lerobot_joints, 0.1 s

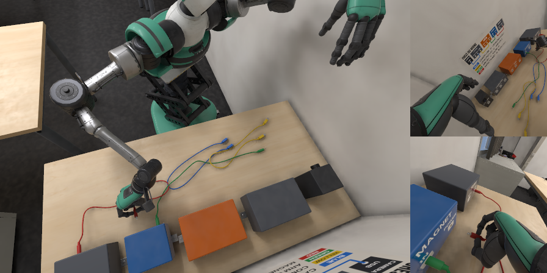R joints 98 96 -95 103 -132 89 -40, 422 -639 771, 29 -18 -94, -53 -85 0, 1, tips 18 35 107, 22 56 109, 6 45 62, -10 43 56, -22 42 51. L joints 131 5 -46 45 81 -97 -6, 594 -11 1220, 4 -7 -100, -61 78 -8, 96, tips 15 12 123, 21 -106 124, 4 -106 125, -13 -107 122, -28 -104 102. Torso joints 126. Base. Camera 616 -536 1516, -25 37 -90, 75 66 6
{"right_j1.pos": 98.5, "right_j2.pos": 96.3, "right_j3.pos": -95.1, "right_j4.pos": 102.6, "right_j5.pos": -131.7, "right_j6.pos": 89.2, "right_j7.pos": -39.6, "right_grip.pos": 1, "right_thumb_x.pos": 18.3, "right_thumb_y.pos": 34.6, "right_thumb_z.pos": 106.8, "right_index_x.pos": 21.5, "right_index_y.pos": 55.5, "right_index_z.pos": 109.0, "right_middle_x.pos": 6.4, "right_middle_y.pos": 44.9, "right_middle_z.pos": 62.3, "right_ring_x.pos": -9.8, "right_ring_y.pos": 43.2, "right_ring_z.pos": 55.7, "right_little_x.pos": -21.9, "right_little_y.pos": 41.9, "right_little_z.pos": 50.9, "left_j1.pos": 130.6, "left_j2.pos": 5.0, "left_j3.pos": -46.4, "left_j4.pos": 45.3, "left_j5.pos": 81.0, "left_j6.pos": -97.3, "left_j7.pos": -5.6, "left_grip.pos": 100, "left_thumb_x.pos": 15.1, "left_thumb_y.pos": 12.0, "left_thumb_z.pos": 123.1, "left_index_x.pos": 21.1, "left_index_y.pos": -105.7, "left_index_z.pos": 124.2, "left_middle_x.pos": 4.0, "left_middle_y.pos": -106.2, "left_middle_z.pos": 125.3, "left_ring_x.pos": -12.5, "left_ring_y.pos": -106.9, "left_ring_z.pos": 121.5, "left_little_x.pos": -28.1, "left_little_y.pos": -104.4, "left_little_z.pos": 102.2, "t1.pos": 126.4, "forward.pos": 0.0, "left.pos": 0.0, "turn_left.pos": 0.0}

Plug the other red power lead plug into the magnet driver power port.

{"right_j1.pos": 98.5, "right_j2.pos": 96.2, "right_j3.pos": -95.0, "right_j4.pos": 102.6, "right_j5.pos": -131.8, "right_j6.pos": 89.2, "right_j7.pos": -39.6, "right_grip.pos": 0, "right_thumb_x.pos": 19.3, "right_thumb_y.pos": 39.6, "right_thumb_z.pos": 104.6, "right_index_x.pos": 19.9, "right_index_y.pos": 48.5, "right_index_z.pos": 105.1, "right_middle_x.pos": 6.4, "right_middle_y.pos": 44.9, "right_middle_z.pos": 62.7, "right_ring_x.pos": -10.0, "right_ring_y.pos": 42.6, "right_ring_z.pos": 55.9, "right_little_x.pos": -21.5, "right_little_y.pos": 42.0, "right_little_z.pos": 51.0, "left_j1.pos": 130.6, "left_j2.pos": 5.0, "left_j3.pos": -46.4, "left_j4.pos": 45.3, "left_j5.pos": 81.0, "left_j6.pos": -97.3, "left_j7.pos": -5.5, "left_grip.pos": 100, "left_thumb_x.pos": 15.1, "left_thumb_y.pos": 12.0, "left_thumb_z.pos": 123.1, "left_index_x.pos": 21.1, "left_index_y.pos": -105.7, "left_index_z.pos": 124.2, "left_middle_x.pos": 4.0, "left_middle_y.pos": -106.2, "left_middle_z.pos": 125.3, "left_ring_x.pos": -12.5, "left_ring_y.pos": -106.9, "left_ring_z.pos": 121.5, "left_little_x.pos": -28.1, "left_little_y.pos": -104.4, "left_little_z.pos": 102.2, "t1.pos": 126.4, "forward.pos": 0.0, "left.pos": 0.0, "turn_left.pos": 0.0}
